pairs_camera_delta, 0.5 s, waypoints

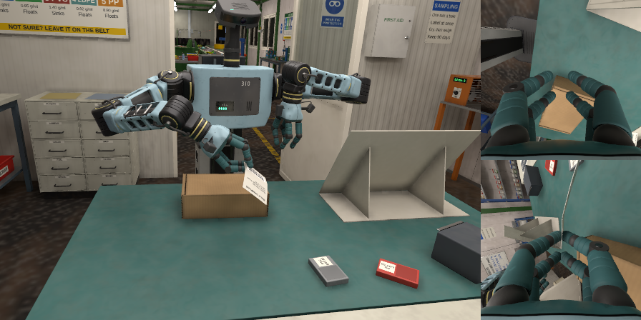R 18 8 875, 80 56 21, -60 76 25, 0, tips 19 -5 131, 19 7 131, -19 6 130, -19 -6 130. L 143 -56 1081, -11 92 37, 44 38 -81, 21, tips 19 18 131, 19 -19 131, -19 -16 131, -19 16 132. Base. Camera 1347, 4 -94 -34

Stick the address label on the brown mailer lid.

R: position x=-75 y=-39 z=+122 rotation rx=+0.5 ry=-5.8 rz=+1.2 thumb thumb_x=+0 thumb_y=+7 thumb_z=-3 index index_x=+0 index_y=-12 index_z=-6 middle middle_x=+0 middle_y=-9 middle_z=-5 ring ring_x=+0 ring_y=+10 ring_z=-5 | L: position x=-46 y=+22 z=-26 rotation rx=+3.8 ry=-24.6 rz=-5.0 grip=-18 thumb thumb_x=+0 thumb_y=-10 thumb_z=+0 index index_x=+0 index_y=+9 index_z=+0 middle middle_x=+0 middle_y=+11 middle_z=+0 ring ring_x=+0 ring_y=-11 ring_z=+0 | base forward=+0 left=+0 turn_left=+0.0
